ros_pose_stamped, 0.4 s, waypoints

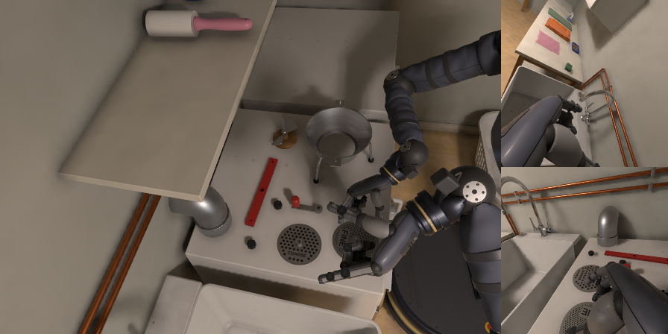R 464 113 963, 14 68 -72, 99 -15 5, 51, tips 15 1 124, 16 92 125, 6 44 74, -10 40 66, -21 39 60. L 559 329 1312, 94 -23 -27, -15 -95 29, 72, tips 15 12 123, 15 -106 124, 6 -44 74, -10 -40 66, -21 -39 60. Base. Camera 591 599 1915, 15 -57 -81, -99 -7 -13
right_pose: {position: {x: 0.4639, y: 0.1127, z: 0.9628}, orientation: {x: -0.698, y: -0.611, z: -0.299, w: 0.223}}
right_gripper: {position: 0.0514}
right_thumb: {thumb_x: 0.0153, thumb_y: 0.0013, thumb_z: 0.1244}
right_index: {index_x: 0.0155, index_y: 0.0918, index_z: 0.1252}
right_middle: {middle_x: 0.0059, middle_y: 0.0436, middle_z: 0.0741}
right_ring: {ring_x: -0.0101, ring_y: 0.0405, ring_z: 0.0664}
right_little: {little_x: -0.0214, little_y: 0.0392, little_z: 0.0599}
left_pose: {position: {x: 0.5590, y: 0.3291, z: 1.3117}, orientation: {x: 0.796, y: 0.026, z: 0.583, w: 0.162}}
left_gripper: {position: 0.0719}
left_thumb: {thumb_x: 0.0151, thumb_y: 0.0123, thumb_z: 0.1230}
left_index: {index_x: 0.0155, index_y: -0.1056, index_z: 0.1238}
left_middle: {middle_x: 0.0061, middle_y: -0.0437, middle_z: 0.0740}
left_ring: {ring_x: -0.0097, ring_y: -0.0404, ring_z: 0.0665}
left_little: {little_x: -0.0209, little_y: -0.0387, little_z: 0.0600}
base: {forward: 0.0000, left: 0.0000, turn_left: 0.000}

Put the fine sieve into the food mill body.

right_pose: {position: {x: 0.4648, y: 0.1109, z: 0.9323}, orientation: {x: -0.600, y: -0.762, z: -0.176, w: 0.168}}
right_gripper: {position: 0.0236}
right_thumb: {thumb_x: 0.0152, thumb_y: 0.0202, thumb_z: 0.1244}
right_index: {index_x: 0.0155, index_y: 0.0708, index_z: 0.1252}
right_middle: {middle_x: 0.0059, middle_y: 0.0436, middle_z: 0.0740}
right_ring: {ring_x: -0.0101, ring_y: 0.0406, ring_z: 0.0663}
right_little: {little_x: -0.0211, little_y: 0.0389, little_z: 0.0605}
left_thumb: {thumb_x: 0.0150, thumb_y: 0.0120, thumb_z: 0.1231}
left_index: {index_x: 0.0157, index_y: -0.1057, index_z: 0.1242}
left_middle: {middle_x: 0.0061, middle_y: -0.0437, middle_z: 0.0739}
left_ring: {ring_x: -0.0098, ring_y: -0.0405, ring_z: 0.0662}
left_little: {little_x: -0.0207, little_y: -0.0387, little_z: 0.0600}
base: {forward: -0.0002, left: 0.0000, turn_left: -0.001}
